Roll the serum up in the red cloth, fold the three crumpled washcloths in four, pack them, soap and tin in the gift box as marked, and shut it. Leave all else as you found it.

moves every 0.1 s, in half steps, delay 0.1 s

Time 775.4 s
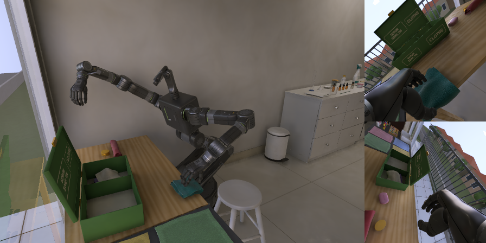C520 R349586571500600500489500401028t515526624i521568626m504568625r487569622l472571609e394571648 L510666482485599496595516527070t515496624i521411625m504411625r487410621l472409609e591607545

L529492519491492526500t500501500i500499500r500499500l500498499
L529494519491492528500
L523502517491492528500
L517512513489492526500
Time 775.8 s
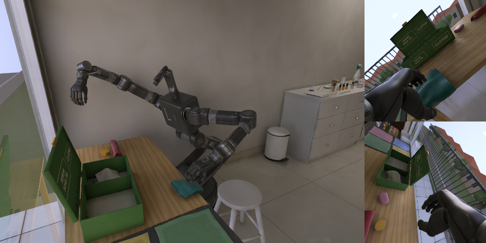C520 R349585571500600500489500401028t515526624i521568626m504568625r487569622l472571609e394571648 L515665486466593488588536532072t515497624i521410625m504410625r487410621l473411609e598614558

L512516510489492528500
L512518510487492529500
L512518512487492529500
L510518512489492528500
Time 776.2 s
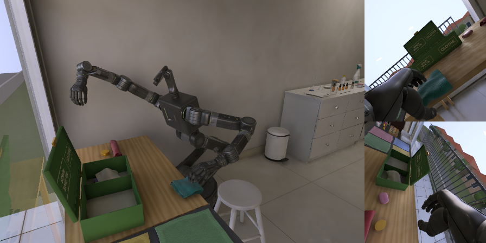C520 R349586571500600500489500401028t515526624i521568626m504568625r487569622l472571609e394571648 L517669487449583477576556532072t515497624i521410625m504410625r487410621l473411609e600631568

L504522506489494526500
L492526500491498522500
L484520497493500516500
L482506495
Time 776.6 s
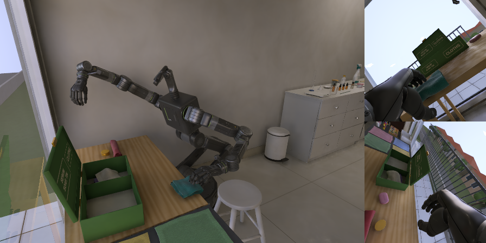C520 R349586571500600500489500401028t515526624i521568626m504568625r487569622l472571609e394571648 L515674487436571470564571530072t515497624i521410625m504410625r487410621l473411609e596648574

L482498495
L480496495
L482496495
L482496495
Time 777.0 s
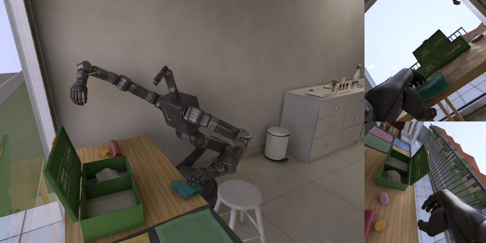C520 R349586571500600500489500401028t515526624i521568626m504568625r487569622l472571609e394571648 L511674485436571470564571529072t515497624i521410625m504410625r487410621l473411609e595649571

L486498497
L494498500
hold
hold
hold
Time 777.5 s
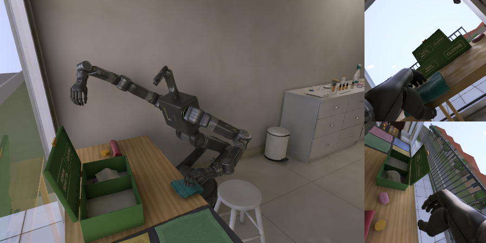C520 R349586571500600500489500401028t515526624i521568626m504568625r487569622l472571609e394571648 L509674484436571470564571529072t515497624i521410625m504410625r487410621l473411609e595649570

hold
hold
L500496504
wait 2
L502494502t500499500i500502500m500501500r500501500l499499500
L502490502t500496500i500503500r500506500l499502500
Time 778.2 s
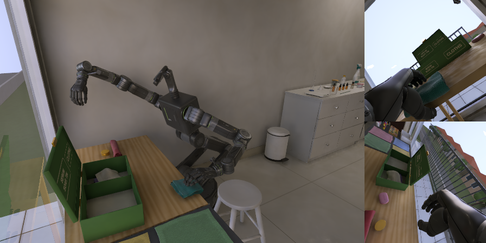C520 R349586571500600500489500401028t515526624i521568626m504568625r487569622l472571609e394571648 L509674485436571470564571529071t515497624i521410625m504410625r487410621l473411609e595649570

L502490504t501485500i499508500m500504500
L504490504t500495500i500505500m500505500r500504500l500503500
L504490504t500496500i500505500m500505500r500504500l500503500
L504490504t499498500i500505500m500505500r500505500l500505500
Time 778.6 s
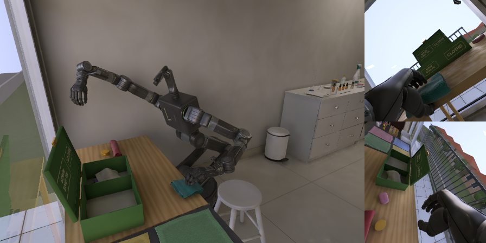C520 R349586571500600500489500401028t515526624i521568626m504568625r487569622l472571609e394571648 L510672485436571470564571529058t515488624i521417625m504415625r487415621l472414609e595648570

L502490504i500505500m500505500r500505500
L502490504t500496500i500505500m500505500r500505500l500504500
L502492502t500496500i500504500m500505500r500505500l500504500
L502492502t500496500i500505500m500505500r500505500l500504500
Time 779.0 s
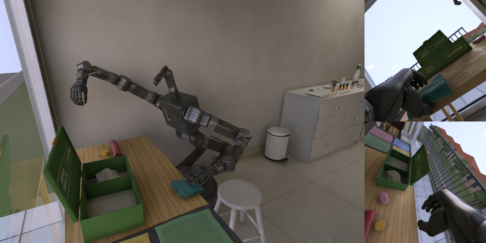C520 R349586571500600500489500401028t515526624i521568626m504568625r487569622l472571609e394571648 L510671485436571470564571529048t515485624i521423625m504421625r488422622l472420609e596647571

L502492502t500496500i500505500m500505500r500505500l500504500
L500492504t500496500i500505500m500505500r500505500l500504500
L500492504t500496500i500505500m500505500r500505500l500504500
L502492504t500496500i500504500m500505500r500505500l500505500
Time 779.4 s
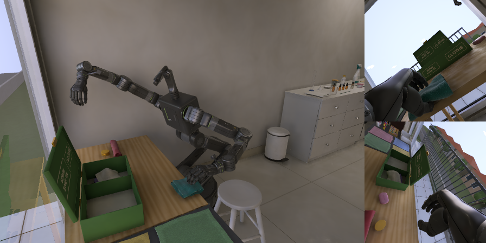C520 R349586571500600500489500401028t515526624i521568626m504568625r487569622l472571609e394571648 L510670485436571470564571529037t515480625i521429625m504427625r488428622l472425609e596647571

Lt500495500i500504500m500505500r500505500l500505500
L502494502t500495500i500503500m500505500l500505500e504488496
L502494502t500495500i500504500m500505500r500505500l500505500e504488496
Lt500495500i500504500m500505500l500504500e500498498
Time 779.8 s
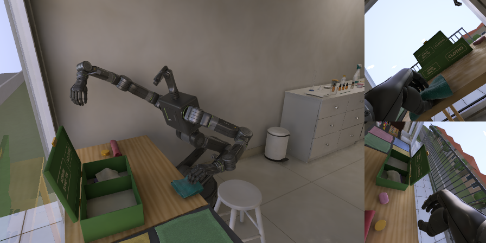C520 R349586571500600500489500401028t515526624i521568626m504568625r487569622l472571609e394571648 L511669485436571470564571529027t515475625i521433625m504433625r488433622l472431609e597645571

L500498502t500495500
Lt501489497i500505499m500502499r500505500l500505500
Lt502479493i500510497m500505498r500505500l500506500
Lt502475491i499513496m500507498r500505500
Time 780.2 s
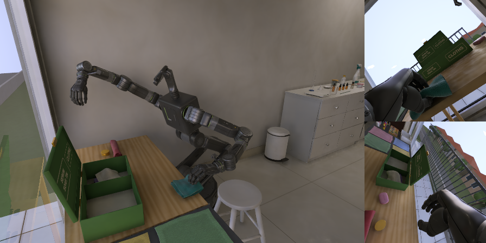C520 R349586571500600500489500401028t515526624i521568626m504568625r487569622l472571609e394571648 L511669485436571470564571529012t516465623i521439625m504437624r488439622l472437609e596645571

Lt502478491i499512496m500507498
L502498504t502480491i499513495
Lt502479490i500515495m501506498r500502500l500502500
Lt502479490
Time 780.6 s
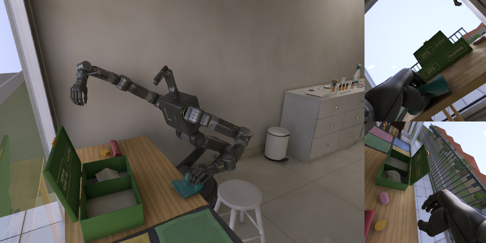C520 R349586571500600500489500401028t515526624i521568626m504568625r487569622l472571609e394571648 L511669486436571470564571529006t516460622i521439624m504440624r488442622l472440609e596645571

Lt502478490m501506498r500502500l500502500
Li499516495m500507498r500502500l501502500
hold
Lt502477489r500502500l500502500
L502498504t502476489i499517494m500508497r500502500
hold
L500498502l500501500
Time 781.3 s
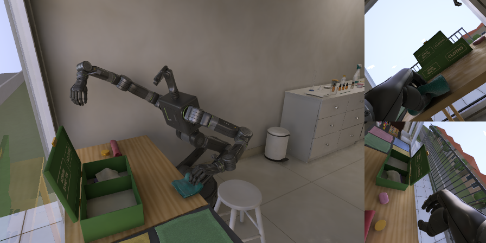C520 R349586571500600500489500401028t515526624i521568626m504568625r487569622l472571609e394571648 L511669486436571470564571529005t517461622i522440625m504442624r487445622l472443609e597646572

Lt502475489r500502500l500501500
Li498517493m501508497
Ll500501500
Lt502474488i498518493
hold
Ll500501500
L500494502m500509497
L496480500502500496500r500501500
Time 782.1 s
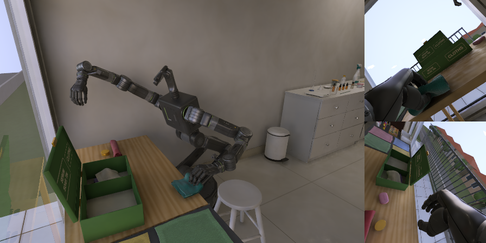C520 R349586571500600500489500401028t515526624i521568626m504568625r487569622l472571609e394571648 L511669486436571470564571529005t517461623i522440626m505442625r487447622l472445609e597645571

L492464498504500492500m500509496e509460480
L488456498506500490500i498519493e509456478
L488456500504500490500r500501499
L488456498504500490500t502473487l500501500
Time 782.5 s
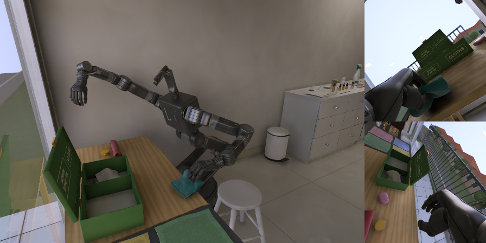C520 R349585571500600500489500401028t515526624i521568626m504568625r487569622l472571609e394571648 L509662485441576472569565532004t517461623i522441626m504443625r487447622l472446609e599636567

L488456498504500490500m500509496
L480448495506500488500r500501500
L470440495506500488500
L464438493505500486500
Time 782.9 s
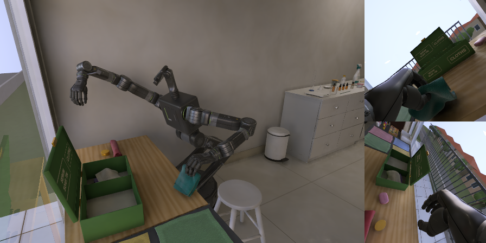C520 R349586571500600500489500401028t515526624i521568626m504568625r487569622l472571609e394571648 L505652484448582476574558534004t517461623i522441626m504443625r487448622l472446609e599621561

L462436494505500486500t502472487
L462438496505500486500
L460438496506500488500i498519493
L446440500506500490500
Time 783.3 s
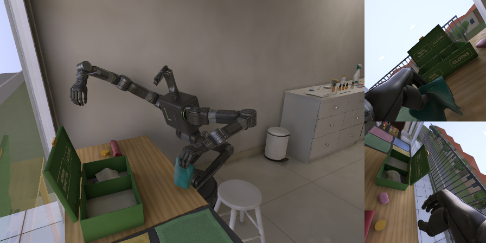C520 R349586571500600500489500401028t515526624i521568626m504568625r487569622l472571609e394571648 L497640482457588480580548536004t517462623i522441626m504443625r487448622l472446609e595605552

L432444503504500494500r500501500l501501500
L424446507502502494500t502471486m501509496
L422446507502502494500
L422446507502500494500e450476446
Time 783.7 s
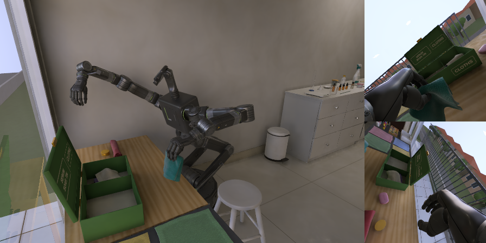C520 R349586571500600500489500401028t515526624i521568626m504568625r487569622l472571609e394571648 L481629483462591483583542537004t518462624i523442626m504444625r487449622l473447609e586596541

L424446507502500496500e448492444
L432450507502502496500e450510444
L442456506502502496500e452540440
L448462508e439592426
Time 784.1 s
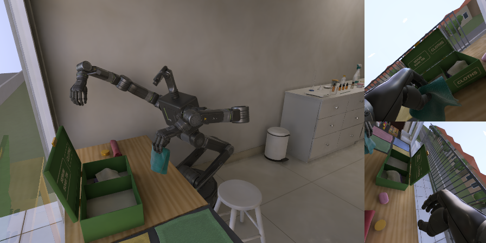C520 R349586571500600500489500401028t515526624i521568626m504568625r487569622l472571609e394571648 L467620484466593485585538537004t518462624i523442626m505444625r487449622l473447609e575598529

L458474506500502500500e421648421
L466488503500500500500e407646434
L468494505e414600455
L466490511
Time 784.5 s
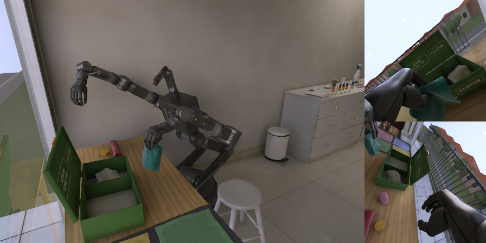C520 R349586571500600500489500401028t515526624i521568626m504568625r487569622l472571609e394571648 L459617484466593485585537537004t518462624i523442626m505444625r487449622l473447609e559624516

L456492512500502498500
L440490512
L427490515500502498500
L425490515500502498500
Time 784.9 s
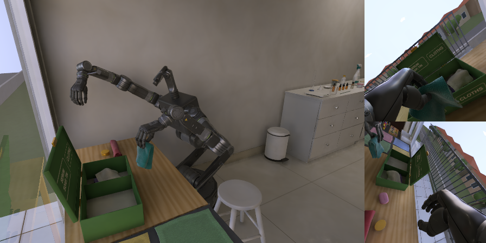C520 R349585571500600500489500401028t515526624i521568626m504568625r487569622l472571609e394571648 L447615486467593486586536537004t518462624i523442626m505444625r487449622l473447609e542630510

L425490515500502498500
L426490513500502498500
L426488513
L427490515500502498500e414502501
